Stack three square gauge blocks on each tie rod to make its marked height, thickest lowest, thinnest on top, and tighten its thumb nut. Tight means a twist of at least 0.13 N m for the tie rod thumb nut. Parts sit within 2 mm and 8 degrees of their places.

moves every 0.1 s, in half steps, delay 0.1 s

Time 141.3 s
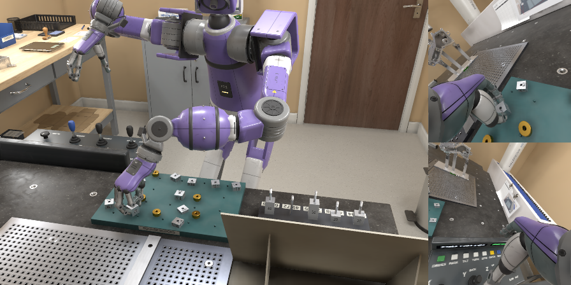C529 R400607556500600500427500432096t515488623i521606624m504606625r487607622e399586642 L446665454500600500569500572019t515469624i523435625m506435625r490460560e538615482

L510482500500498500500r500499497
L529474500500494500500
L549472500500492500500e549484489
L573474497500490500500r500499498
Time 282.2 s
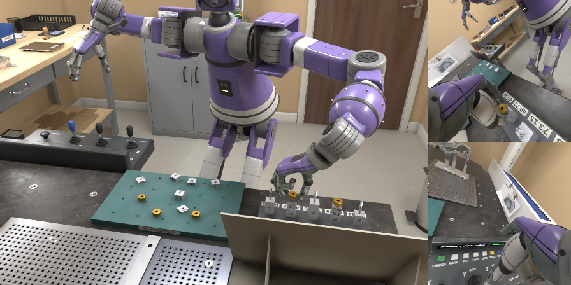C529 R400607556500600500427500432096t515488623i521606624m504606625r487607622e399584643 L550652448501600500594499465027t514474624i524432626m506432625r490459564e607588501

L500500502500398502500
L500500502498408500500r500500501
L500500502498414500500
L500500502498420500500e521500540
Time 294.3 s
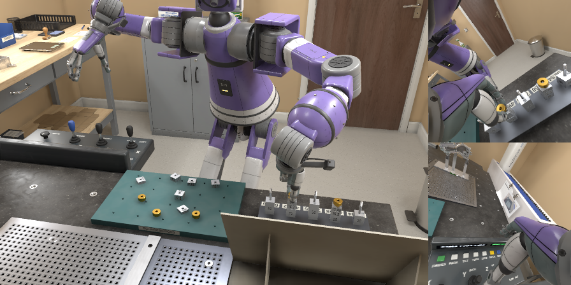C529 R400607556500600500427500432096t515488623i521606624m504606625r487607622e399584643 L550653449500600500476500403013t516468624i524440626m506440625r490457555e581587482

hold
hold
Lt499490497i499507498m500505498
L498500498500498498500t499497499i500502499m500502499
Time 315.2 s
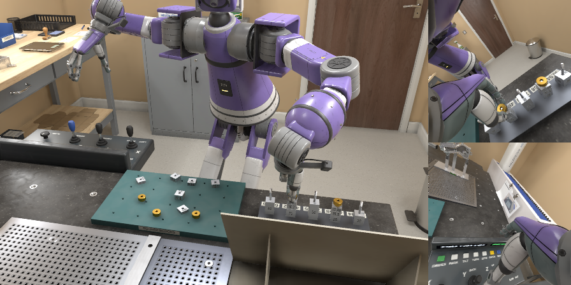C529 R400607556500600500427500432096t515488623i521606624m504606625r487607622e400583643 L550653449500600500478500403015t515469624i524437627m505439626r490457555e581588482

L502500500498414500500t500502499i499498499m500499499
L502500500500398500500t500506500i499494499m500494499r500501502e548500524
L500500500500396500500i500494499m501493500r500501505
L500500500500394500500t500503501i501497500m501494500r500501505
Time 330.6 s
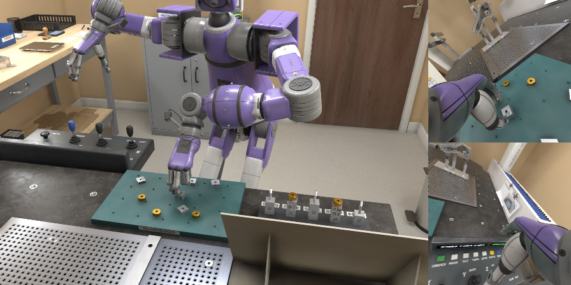C529 R400607556500600500427500432096t515488623i521606624m504606625r487607622e400583643 L476661470500600500527500596032t515477624i524430625m506430625r490460566e556600477

hold
hold
hold
hold
L500506500
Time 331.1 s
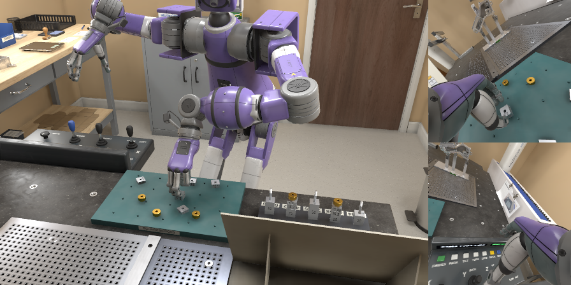C529 R400607556500600500427500432096t515488623i521606624m504606625r487607622e400583643 L476661470500600500526500597032t515477624i524430625m506430625r490460566e556600477

L500512500
L500518500
L500518500
L500514500
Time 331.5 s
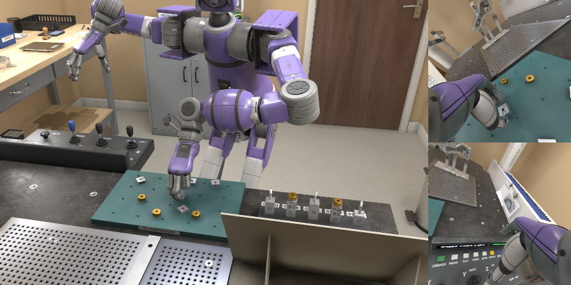C529 R400607556500600500427500432096t515488623i521606624m504606625r487607622e400583643 L476665470500600500526500597032t515477624i524430625m506430625r490460566e556602478

L500510500
hold
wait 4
L500502500t500495500i500505500m500505500
hold
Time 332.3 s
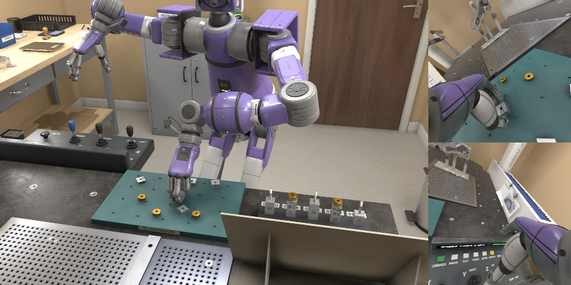C529 R400607556500600500427500432096t515488623i521606624m504606625r487607622e400583643 L476666470500600500526500597032t515476624i524430625m506430625r490460566e556603478

Lt500495500i500505500
Lt500496500i500505500m500505500
Lt500496500i500505500m500505500
Lt500499500i500501500m500501500
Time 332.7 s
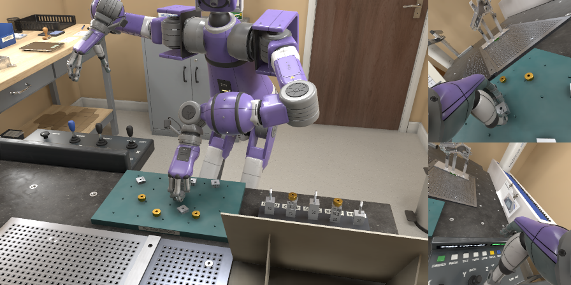C529 R400607556500600500427500432096t515488623i521606624m504606625r487607622e400583643 L476666470500600500526500597022t515472625i524435626m506435625r490460566e555603478

Lt500493498i499502499m500501499r500500499
Lt501487496i499504498m500503498r500500497
Lt501485495i499507497m500506497
Lt501487496i499507498r500500497
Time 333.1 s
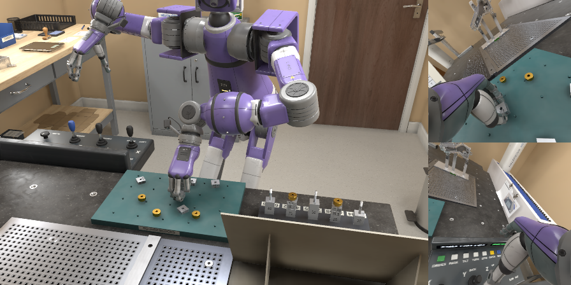C529 R400607556500600500427500432096t515488623i521606624m504606625r487607622e400583643 L476666470500600500526500597020t515470624i523435625m507435625r490460564e555603478

Lt501487496i499509498m499508497r500500497
Li499508498
L500498500r500500497
L502490500
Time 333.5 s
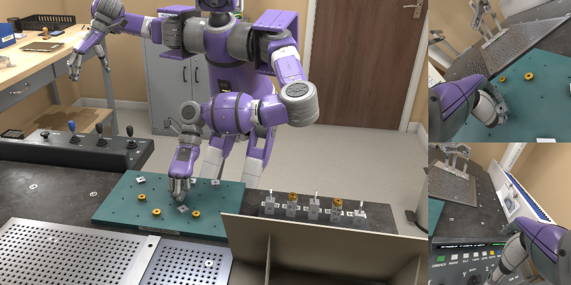C529 R400607556500600500427500432096t515488623i521606624m504606625r487607622e400583643 L476666470500600500526500597019t515470624i524436625m506436625r490460560e555603478

L506478499m500506498r500499497
L523464493e524472497
L545454488
L568452483r500499499
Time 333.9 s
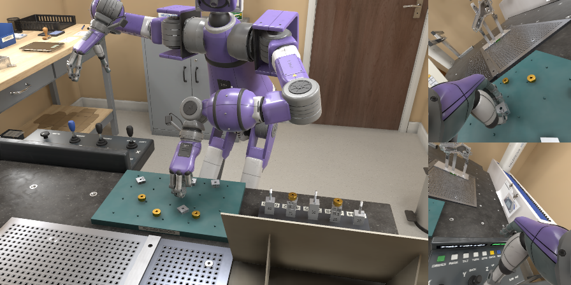C529 R400608556500600500427500432096t515488623i521606624m504606625r487607622e400583643 L480660469500600500526500597019t515470624i524436625m506436625r490459557e561598477

L588458479500498498500
L597468477
L601472474500498500500r500499499e605472539
L599476475e600472548
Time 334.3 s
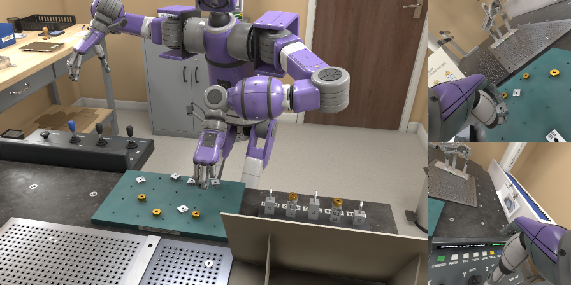C529 R400607556500600500427500432096t515488623i521606624m504606625r487607622e400583643 L499652464500600500525500597019t515470624i524436625m506436625r490458557e583592484

L599476475500498500500
L599476475
L603474474500498498500
L603474476
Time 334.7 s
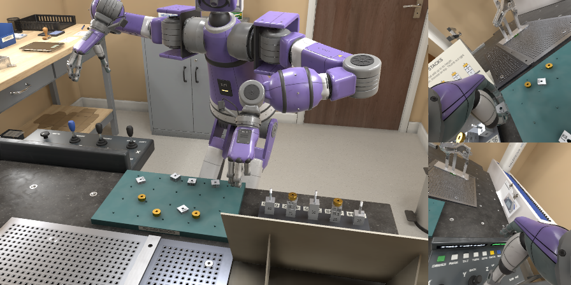C529 R400607556500600500427500432096t515488623i521606624m504606625r487607622e400583643 L521647458500600500524500597019t515470624i524436625m506436625r490457556e604588497

L601474474500498500500
L603476474502496500500
L599476475
L601476474500498500500
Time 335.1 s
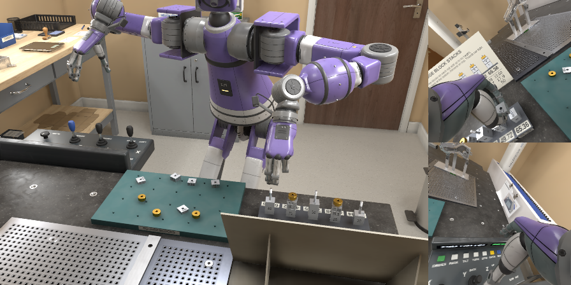C529 R400607556500600500427500432096t515488623i521606624m504606625r487607622e400583643 L543641453500600500522500598019t515470624i524436625m506436625r490457556e617586514

L605478473e535500566
L603482476500498500500e528502562
L603486474500496500500e522500553
L603494474e515502542
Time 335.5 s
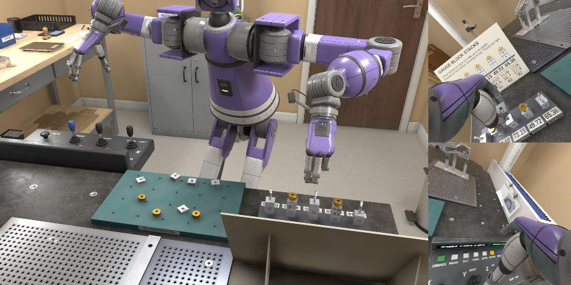C529 R400607556500600500427500432096t515488623i521606624m504606625r487607622e400583643 L566637447500600500521500598019t515470624i524436625m506436625r490457556e623586527

L599502475500498498500
L588516479
L570526483
L547532488498498500500
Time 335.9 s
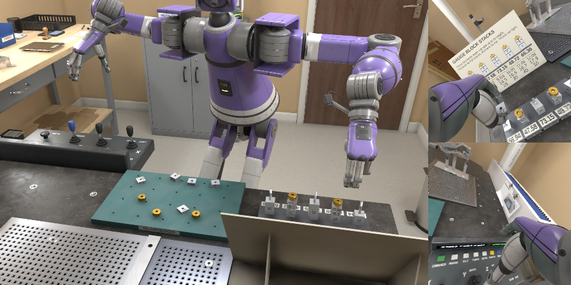C529 R400607556500600500427500432096t515488623i521606624m504606625r487607622e400583643 L586638442500600500520500598019t515470624i524436625m506436625r490457556e625585533

L527532494
L512526497
L504518499
L500510500
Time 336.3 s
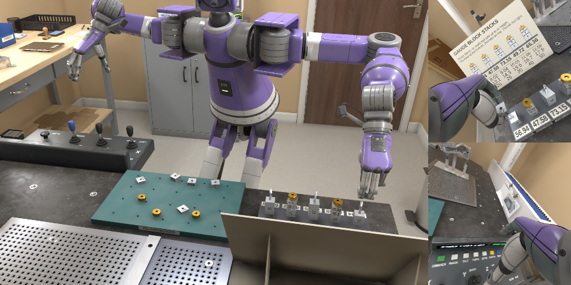C529 R400607556500600500427500432096t515488623i521606624m504606625r487607622e400583643 L592645440500600499519501598019t515470624i524436625m506436625r490457556e625585533

hold
hold
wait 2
L500502498
L500506498
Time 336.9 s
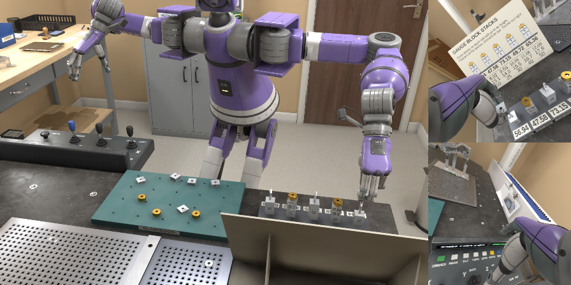C529 R400607556500600500427500432096t515488623i521606624m504606625r487607622e400583643 L592646440500600499519501598019t515470624i524436625m506436625r490457556e625585533

L500510498502498500500
L500510500
L500510500
L500510500
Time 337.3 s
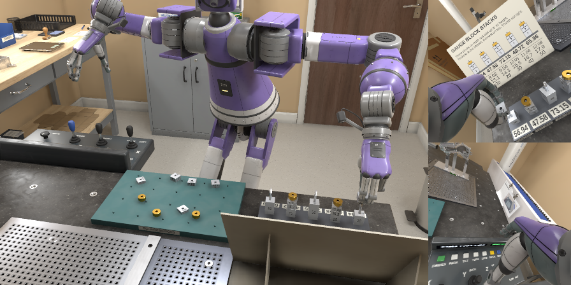C529 R400607556500600500427500432096t515488623i521606624m504606625r487607622e400583643 L592648440500600500518500598019t515470624i524436625m506436625r490457556e625585532

L498512500
L498512500
L500510500
L500510500e500508500
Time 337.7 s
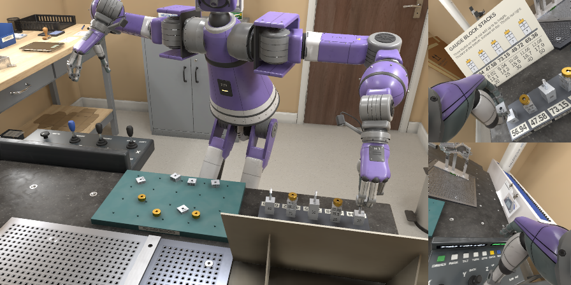C529 R400607556500600500427500432096t515488623i521606624m504606625r487607622e400583643 L592650440500600500518500598019t515470624i524436625m506436625r490457556e625585531

L500510500
L500510500
L500510500
L500512500
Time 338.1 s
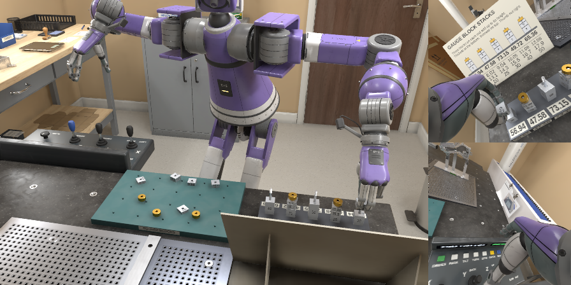C529 R400607556500600500427500432096t515488623i521606624m504606625r487607622e400583643 L592653440500600500518500598019t515470624i524436625m506436625r490457556e625586531

L500512500
L500512500
L500510500
L500510500
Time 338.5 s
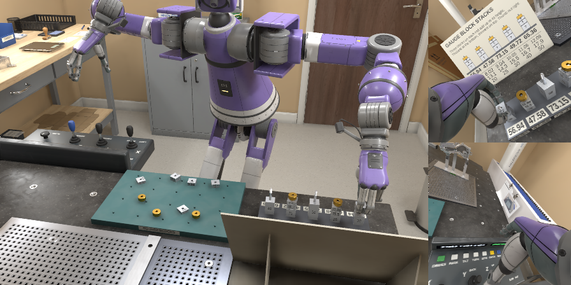C529 R400607556500600500427500432096t515488623i521606624m504606625r487607622e400583643 L592655440500600500518500598019t515470624i524436625m506436625r490457556e624586530

L500510500
L500512500
L500508500
L500500500
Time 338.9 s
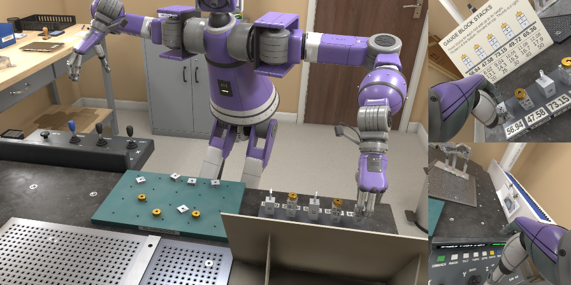C529 R400607556500600500427500432096t515488623i521606624m504606625r487607622e400583643 L592657440500600500518500598019t515471624i524437625m506436625r490457556e624586530

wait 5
Lt502487497
L500500500t501494499i500503499m500503499
Lt500501500i500499500m500499500
hold
L500498500t500501500i500498500m500498500
L500490500t500502500i500498500m500498500
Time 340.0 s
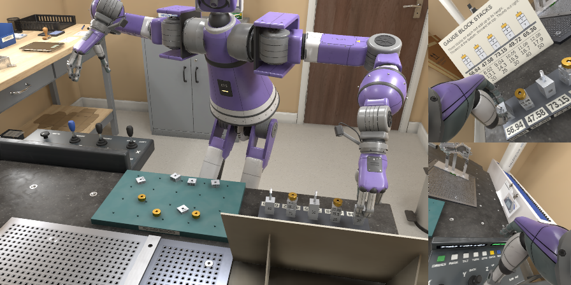C529 R400607556500600500427500432096t515488623i521606624m504606625r487607622e400583643 L592657440500600500518500598023t515472624i524435625m506435625r490457556e624586530

L500478500t500503500i500497500m500497500
L500462502t500503500i500497500m500497500
L500454502i500497500m500497500r500501504
L500462500r500501505
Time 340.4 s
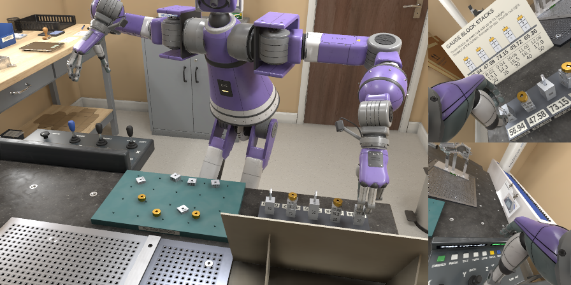C529 R400607556500600500427500432096t515488623i521606624m504606625r487607622e400583643 L592651440500600500518500598029t515475624i524432625m506431625r490457556e625586532

L500476498t500501500r500501506
L500488498i500499500r500501505
L500496500r500501505
hold
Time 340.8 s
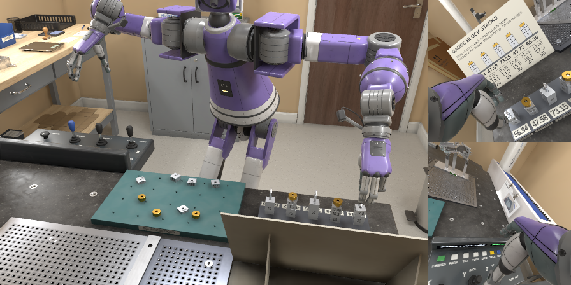C529 R400607556500600500427500432096t515488623i521606624m504606625r487607622e400583643 L592646440500600500518500598031t514476624i524430625m506430625r490459563e625585532

hold
hold
Lt500504501i499495501m500503498
Lt500515502i497483502m499517487
Lt500527501i496474501m499524470
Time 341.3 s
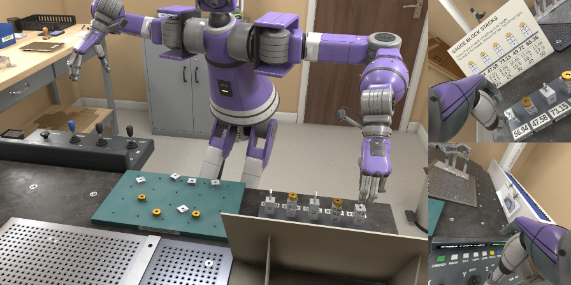C529 R400607556500600500427500432096t515488623i521606624m504606625r487607622e400583643 L592646440500600500518500598034t514478625i523427626m506432624r490459566e625585532

Lt501530498i495471498m500522456
Lt501522496i494481496m501511467
Lm501503482
Lt500505499i497497499m500501494
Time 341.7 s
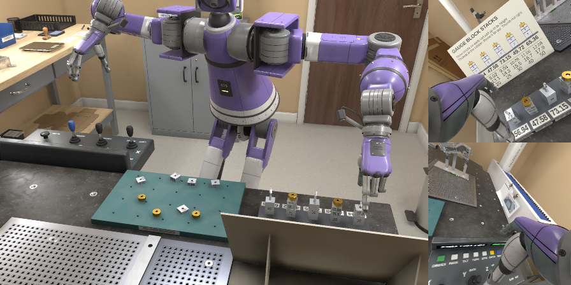C529 R400607556500600500427500432096t515488623i521606624m504606625r487607622e400583643 L592646440500600500518500598067t515509624i517396624m506457580r490459566e625585532

Lm500499496
Lm500499497
Lt500492502i500508502
L496492501t500486502i500511502
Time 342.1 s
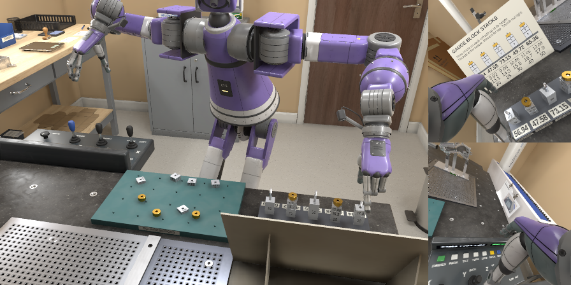C529 R400607556500600500427500432096t515488623i521606624m504606625r487607622e400583643 L592646440500600500518500598072t515512623i515394624m506457575r490459566e625585532

L490484500500502500500t500485500i500511501
L470484502500506500500t500489496i500512495
L448488507500510502500t500491491i500511490
L426494510500514500500t501488483i501512484
